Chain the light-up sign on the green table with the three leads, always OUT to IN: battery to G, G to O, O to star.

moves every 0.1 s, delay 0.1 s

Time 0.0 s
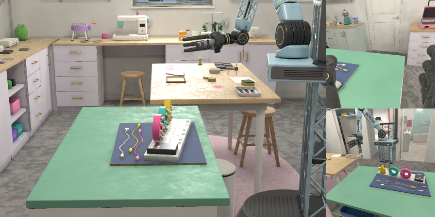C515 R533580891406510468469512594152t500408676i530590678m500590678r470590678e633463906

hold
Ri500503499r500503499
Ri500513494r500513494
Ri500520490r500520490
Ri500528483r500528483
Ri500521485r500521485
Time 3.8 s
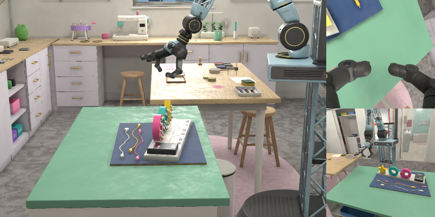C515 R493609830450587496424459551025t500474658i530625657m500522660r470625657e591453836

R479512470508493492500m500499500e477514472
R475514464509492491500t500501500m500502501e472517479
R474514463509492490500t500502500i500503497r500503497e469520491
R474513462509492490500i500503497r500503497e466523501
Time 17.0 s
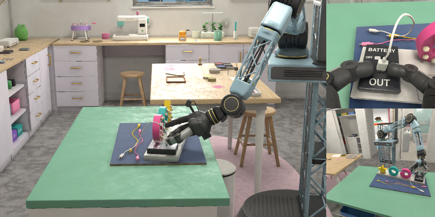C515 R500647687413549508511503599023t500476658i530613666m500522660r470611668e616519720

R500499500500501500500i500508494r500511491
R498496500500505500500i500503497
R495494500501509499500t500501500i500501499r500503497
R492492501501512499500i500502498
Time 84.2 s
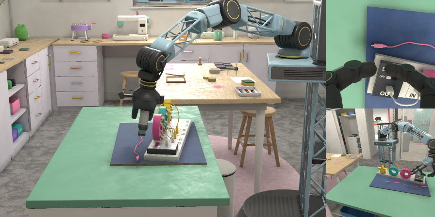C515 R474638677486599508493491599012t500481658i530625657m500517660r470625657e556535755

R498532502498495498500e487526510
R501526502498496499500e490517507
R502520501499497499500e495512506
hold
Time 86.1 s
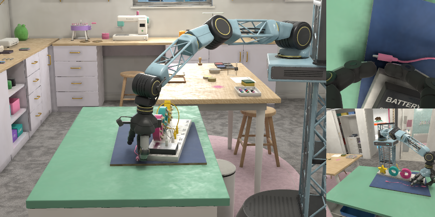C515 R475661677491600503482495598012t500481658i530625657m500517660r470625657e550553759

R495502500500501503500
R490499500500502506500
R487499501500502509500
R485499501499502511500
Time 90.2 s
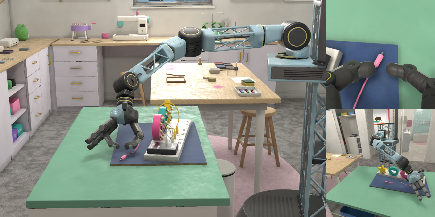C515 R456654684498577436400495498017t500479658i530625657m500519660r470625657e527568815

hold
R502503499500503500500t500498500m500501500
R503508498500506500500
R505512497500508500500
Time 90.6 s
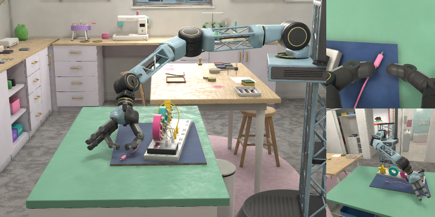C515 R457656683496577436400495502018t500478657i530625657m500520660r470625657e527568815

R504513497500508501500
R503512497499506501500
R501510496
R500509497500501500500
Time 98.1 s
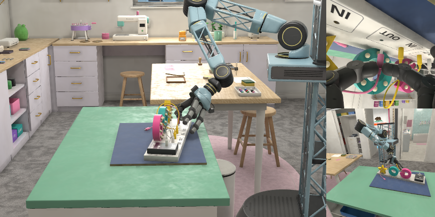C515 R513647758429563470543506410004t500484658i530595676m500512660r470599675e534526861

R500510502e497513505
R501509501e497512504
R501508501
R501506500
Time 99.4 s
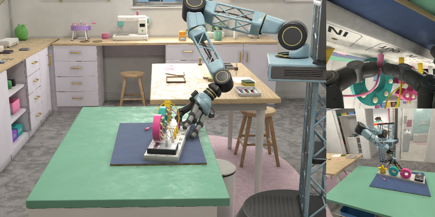C515 R513653759429563470542505409004t500484658i530595676m500512660r470599675e533533861

R500503500
hold
hold
R499501500t500521484m500468476
R499500499t500517488m500475483
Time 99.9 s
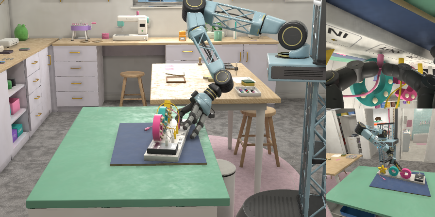C515 R513653759429563470542505409004t500484658i530595676m500512660r470599675e532533861

Rt500506496m500490495
Rt500499500m500499500
Rm500501500
Rt500499500
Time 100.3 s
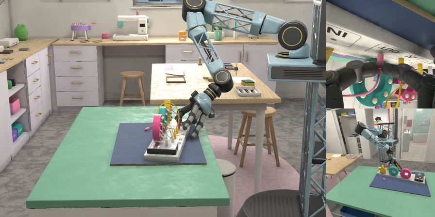C515 R513653758429564470542505409004t500484658i530595676m500511660r470599675e533533861

Rt500498500m500502500
Rt500496500m500504500
Rt500495500m500504500
Rt500498500i500512494m500504500r500510494
Ri500520489r500517489
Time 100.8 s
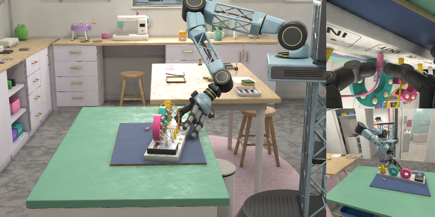C515 R513653758429564470542505409012t500480658i530595676m500516660r470600675e533533861

R500499500499500500500t500501500i500520488r500518487
R499498500499500499500i500516489r500513490
R497496499498500499500i500511491r500510492
R495495498498500498500i500507494
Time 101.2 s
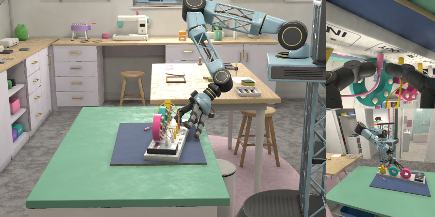C515 R513652758429564469542503409014t500480658i530621660m500517660r470620661e533532862

R495496498498500498500t500502500i500503497m500498500r500504496
R496498499t500505500i500504496m500495500r500502498
R498500500499500499500m500495500
Rt500505500m500494500
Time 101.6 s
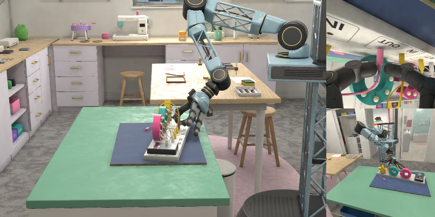C515 R511651757431565468542500409007t500484658i530620661m500514660r470624657e534531863

Rt500499500m500494500
Rt500499499m500499499
Rt500507495i500503498m500487492r500496504
Rt500516490i500499501m500477483r500493506
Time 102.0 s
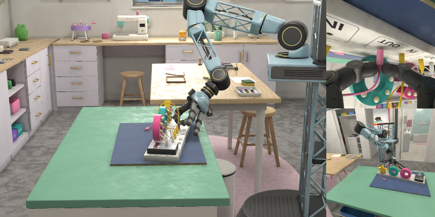C515 R511651757431565468542500409003t500484658i530620661m500510660r470624657e534531863

Rt500521486i500495504m500469475r500493506
Rt500521486i500491507r500492506
R501501501i500491506m500469476r500492506e500504503
R501502501t500520487i500493505r500492506
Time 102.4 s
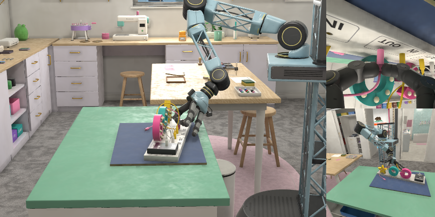C515 R511651757431565468542500409000t500487657i530614666m500509659r470616664e534531863

R501504501i500492505r500492505
R501506501i500492505r500492505
R501508501r500492505
R501509500i500495503r500492505
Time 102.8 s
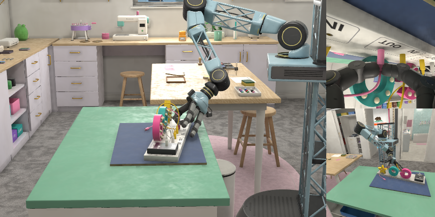C515 R510652757431564468542500409000t500487657i530605672m500509659r470606671e534532864

R501508500
hold
hold
R501503501500500500500t500518488m500471478r500500499
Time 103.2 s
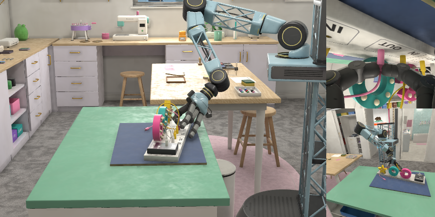C515 R510652757431564468542500409000t500487656i530601674m500509659r470600675e533532864

R501500501t500510494i500508495m500482488r500509494
R500499500t500498499i500518488m500500498r500516490
R501499501t500492501i500518488m500509501r500520487
R505499502t500491501i500513490m500511501r500517487e500504504
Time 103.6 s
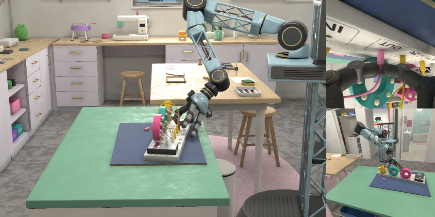C515 R510652757431564468542500409004t500484657i530616664m500512659r470614666e533532863

R509497505t500492502i500507494m500510502r500511491
R513494507501500500500t500497501i500505496m500504501
R514488510503500500500
R514480512507501499500t500501500i500504496m500499500e508467492
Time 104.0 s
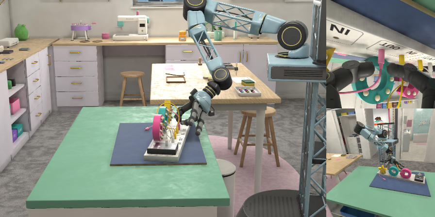C515 R515650760431565469542501409019t500478658i530622659m500520660r470625657e534530865

R510471514511502499500e512455488
R506464514514502498500m500499500e517449489
R502461515516502498500e522442486
R501459515516502498500e527436481
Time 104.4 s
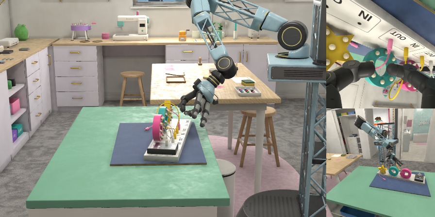C515 R518639765431570479541514410017t500479658i530624657m500519660r470625657e538516862

R500458514517502498500e531435477
R500462513515502497500e534438475
R500468511513502497500e536442470
R500478507509501498500e529456473
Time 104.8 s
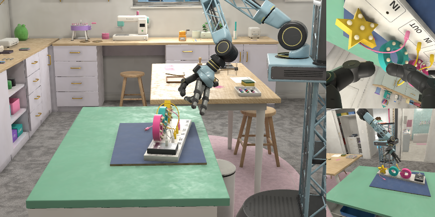C515 R518624772433574496540531414017t500479658i530624657m500519660r470625657e550492855

R500489502e516477484
hold
hold
hold
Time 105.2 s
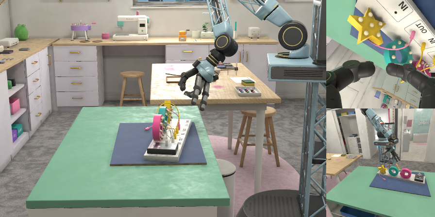C515 R518620773434575500540536415017t500479658i530624657m500519660r470625657e558480848

hold
R500500501e505493491
Re511486482
Re514482477
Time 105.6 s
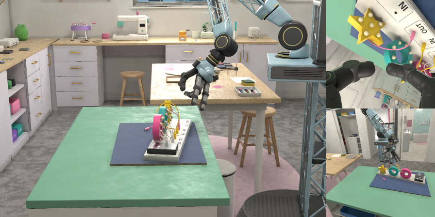C515 R518620773434575501540536415017t500479658i530624657m500519660r470625657e558479847

Re515483477
Re514484478
Re514486478
Re514487478
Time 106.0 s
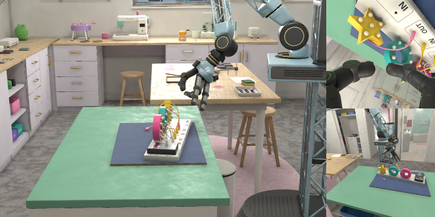C515 R518620773434575500540536415017t500479658i530624657m500519660r470625657e564473838

Re514488479
Re514489479
Re514489480
Re513491480
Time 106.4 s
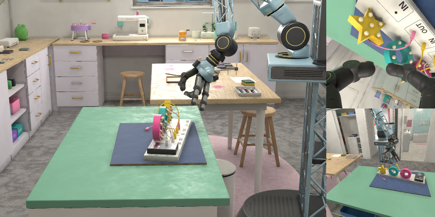C515 R518620773434575500540536415017t500479658i530624657m500519660r470625657e571466828

R500500500e512491480
Re512492480
Re512493481
Re513493481
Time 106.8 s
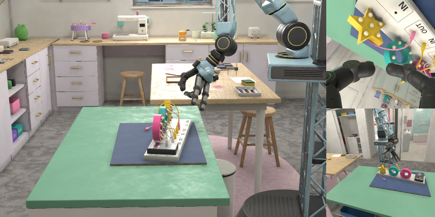C515 R518620773434575500540536415017t500479658i530624657m500519660r470625657e574464822

Re512494482
Re512494482
Re511495483
Re511496483
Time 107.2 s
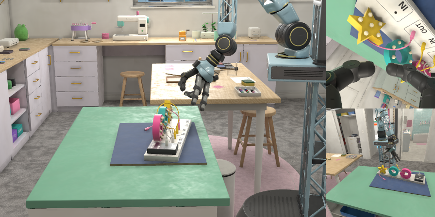C515 R518620773434575500540536415017t500479658i530624657m500519660r470625657e579461815

Re511496483
Re511496483
Re511497483
Re511498484
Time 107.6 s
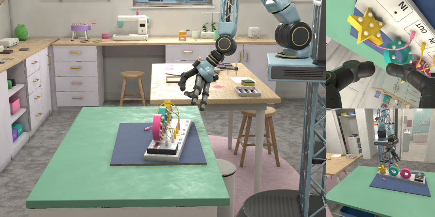C515 R518620773434575500540536415017t500479658i530624657m500519660r470625657e585459807

Re510498484
Re510498485
Re510498485
Re510499485
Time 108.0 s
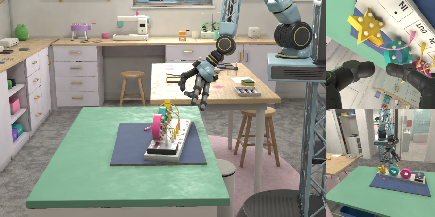C515 R518620773434575500540536415017t500479658i530624657m500519660r470625657e589459801

Re510499485
Re510499485
Re510500485
Re510500485
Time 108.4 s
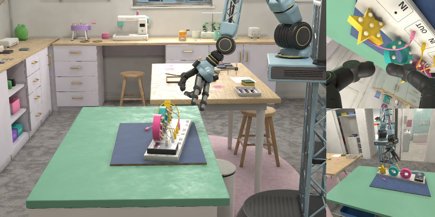C515 R518620773434575500540536415017t500479658i530624657m500519660r470625657e592458797

R501501500e510500485
Re509501485
Re509501485
Re509500486
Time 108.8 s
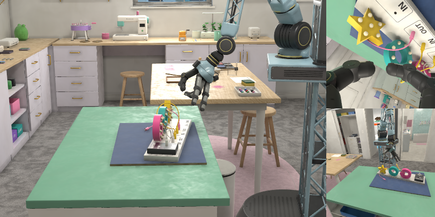C515 R518620773434575500540535415017t500479658i530624657m500519660r470625657e596458790

Re510501486
Re510501486
Re510501486
Re509501486
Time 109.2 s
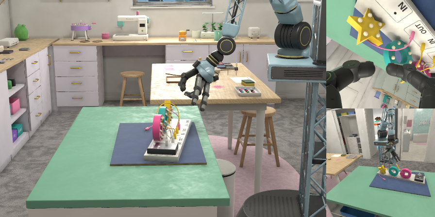C515 R518620773434575501540536415017t500479658i530624657m500519660r470625657e599459786

Re509502486
Re509502486
R499500500500501499500t500501500m500498500e509502487
R488498503497504495500t500505500m500495500e504499498
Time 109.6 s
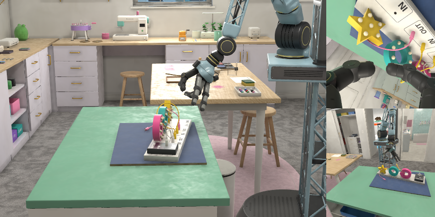C515 R518620773434575501540535415017t500479658i530624657m500519660r470625657e603459781

R476495506492507490500m500495500e494497514
R461495510487512484500t500504500e481497525
R453498512485516480500t500503498i500498502m500494497r500498502
R451502509485518478500t500501500i500501500m500499500r500499500
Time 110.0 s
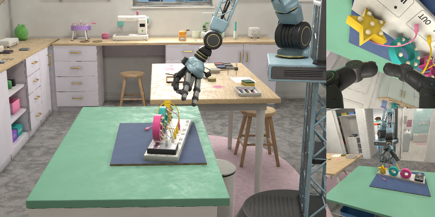C515 R507619776446584498533519408008t500483658i530624657m500514660r470625657e601459784

R453506507486519477500t500502499i500499501m500496498r500499501
R455509506487519477500t500500501i500500499m500502501r500501499e456527504
R458517503489520477500e447535506
R461525502490520476500i500504496e440541514
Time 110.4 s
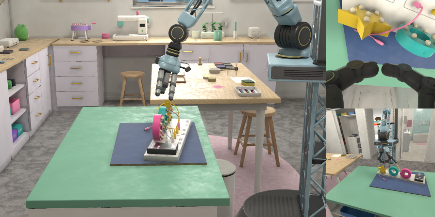C515 R489622778474596492509495401004t500484658i530621660m500512659r470624657e586466787

R469532499492520477500i500505496e440545516
R477536498494518479500
R486537496496515482500
R492535495497512485500i500501499
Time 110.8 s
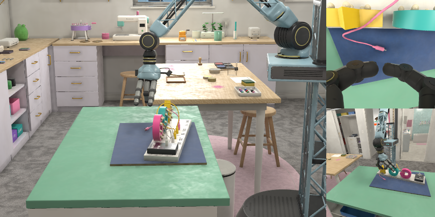C515 R478635777502599487479488403006t500484658i530624658m500514660r470624657e563483791

R495529496498510488500
R497523497498508491500
R498514498499505495500
R500506499
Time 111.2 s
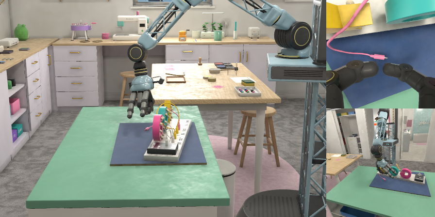C515 R476646776516597484464490407006t500484658i530624657m500514660r470624657e551500791

hold
hold
hold
R504509498500498501500
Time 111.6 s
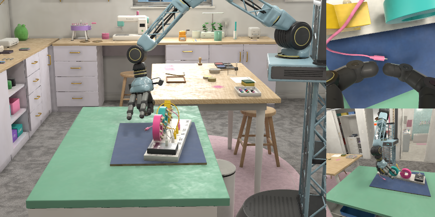C515 R477646775516597483464490407006t500484658i530625657m500514660r470624657e551500790

R508518496500497501500
R511527495500497501500
R509528495500497501500e496512494
R508527497e495513494
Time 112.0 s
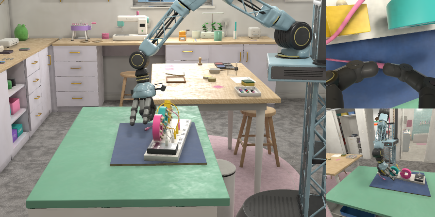C515 R479654774515597484467490406006t500484658i530625657m500514660r470624657e550502790

R504522498e495512496
R497515501
R492509503
R487504503
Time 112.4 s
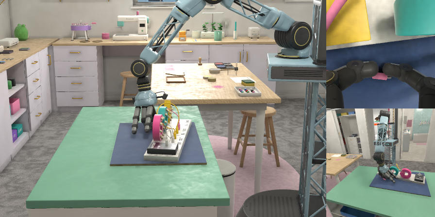C515 R480662773515598484469490406006t500484658i530625657m500514660r470624657e547508788

R484501503
R483500504
R483500504
R485499504
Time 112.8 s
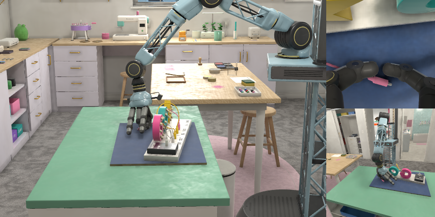C515 R474663775515598484469490406006t500484658i530625657m500514660r470624657e545512789

R488500504
R493500502
hold
R499499500500500501500
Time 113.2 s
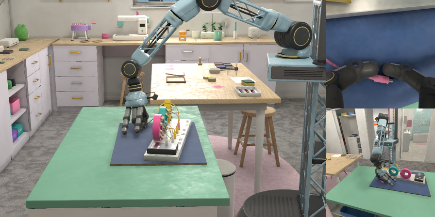C515 R470663776515598484469490406006t500484658i530625657m500514660r470624657e543515791

R500500500
hold
hold
R501494500499504500500t500498500m500502501
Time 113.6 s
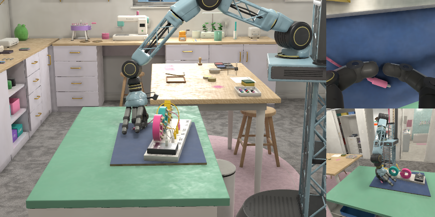C515 R470663776515598484469489406006t500484658i530625657m500514660r470624657e543515791

R502488501499509501500t500495500m500506501
R502484502497517502500t500495500m500505500e509480503
R503486503495524503500
R501490506493533502500
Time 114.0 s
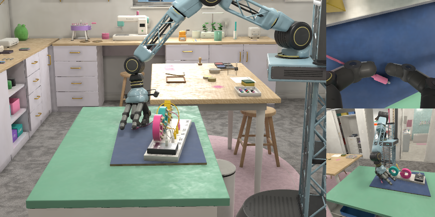C515 R470658776508597478450485415015t500480658i530625657m500518660r470624657e546508792

R501494508491539501500
R500497509488542500500e501481529
R500497509485542499500e500483536
R500497509483542498500e497486544
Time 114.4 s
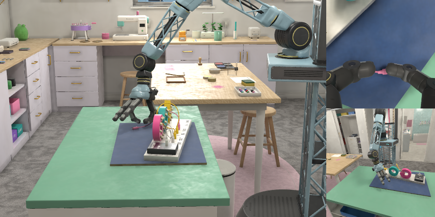C515 R470656778491593463413475458016t500479658i530625657m500519660r470624657e547500803

R500498509481541496500e496490550
R500498508480538494500
R500498508479535493500
R499498507481529494500
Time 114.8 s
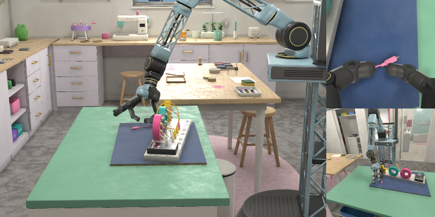C515 R469655781474583450403479516016t500479658i530625657m500519660r470624657e545497822

R500499506484522495500
R500500503490513497500
hold
hold
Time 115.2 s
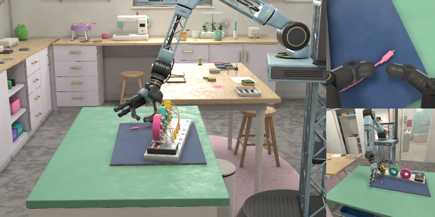C515 R469655783467576445409488539016t500479658i530625657m500519660r470624657e543498831

hold
hold
R498501499501505499500t500497500m500502500
R496502497502510497500
R494504495503516496500t500498500m500502500e503496480
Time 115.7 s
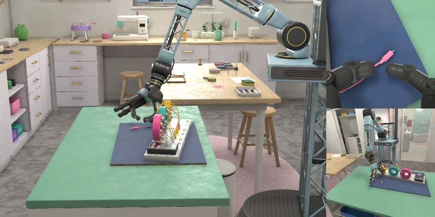C515 R469655783465577446410489542018t500478658i530625657m500520660r470624657e544498830

R493504495504518497500
R494504496504518498500
R495503498503514498500
R497502499502509499500
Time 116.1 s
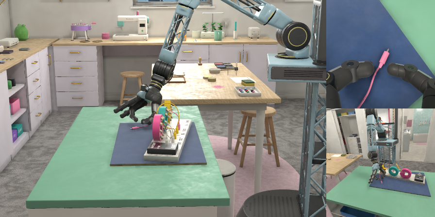C515 R466656781458580457420490559021t500477658i530625657m500521660r470624657e545497823

hold
hold
hold
hold
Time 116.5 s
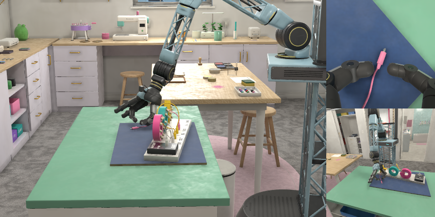C515 R465657781456581462425490566021t500477658i530625657m500521660r470624657e546497818

R499504499499498501500t500501500m500499500
R497508498499497502500
R495512499499497502500
R494510497499498502500
